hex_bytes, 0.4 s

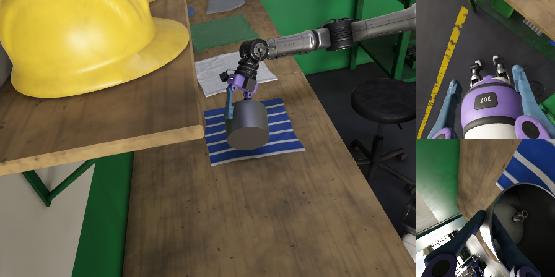R -37 663 855, -43 66 -61, 70 67 23, 2. L 576 509 588, 0 100 0, -77 0 63, 100. Camera 812, -11 65 75, 99 16 0

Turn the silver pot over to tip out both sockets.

8C18437C39427E097DFFF800800800800800800000
